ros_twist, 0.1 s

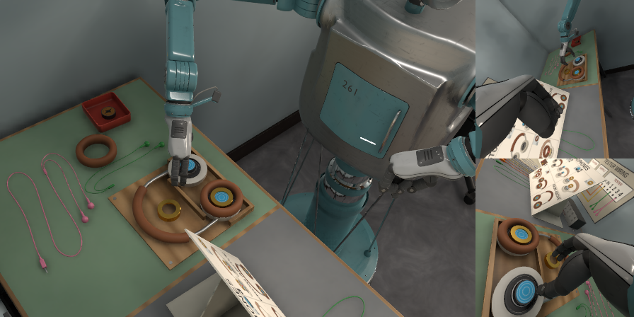R 498 -237 81, -1 0 -100, 75 66 -1, 67, tips 15 6 125, 21 88 126, 4 88 126. L 386 202 308, 0 0 -100, -57 82 0, 0, tips 21 -44 80, 18 -45 123, 6 -44 75. Base. Camera 1004 285 969, -53 -38 -75, -67 73 10

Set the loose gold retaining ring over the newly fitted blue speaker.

right_twist: {linear: {x: 0.097, y: 0.044, z: -0.003}, angular: {x: -0.02, y: 0.04, z: 1.31}}
right_gripper: {position: 0.067}
right_thumb: {thumb_x: 0.000, thumb_y: 0.000, thumb_z: 0.000}
right_index: {index_x: 0.000, index_y: 0.000, index_z: 0.000}
right_middle: {middle_x: 0.000, middle_y: 0.000, middle_z: 0.000}
left_twist: {linear: {x: 0.000, y: 0.000, z: 0.000}, angular: {x: 0.00, y: 0.00, z: 0.00}}
left_gripper: {position: 0.000}
left_thumb: {thumb_x: 0.000, thumb_y: 0.000, thumb_z: 0.000}
left_index: {index_x: 0.000, index_y: 0.000, index_z: 0.000}
left_middle: {middle_x: 0.000, middle_y: 0.000, middle_z: 0.000}
cmd_vel: {linear: {x: 0.000, y: 0.000}, angular: {z: 0.00}}
